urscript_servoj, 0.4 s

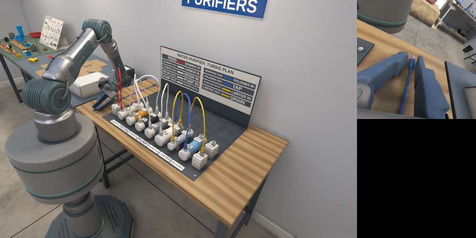R joints -40 61 96 27 80 -1, 247 330 17, -85 -13 -51, -26 94 20, 21. Torso joints 187. Base. Camera 56 -876 727, 46 68 -57, 84 -54 4
servoj([-0.7022, 1.0592, 1.6725, 0.4751, 1.3966, -0.0232])
rq_move(195)
set_torso([0.187])
set_base([0.000, 0.000, 0.0000])

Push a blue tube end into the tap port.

servoj([-0.7014, 1.0656, 1.6701, 0.4763, 1.3881, -0.0299])
rq_move(255)
set_base([0.000, 0.000, 0.0001])
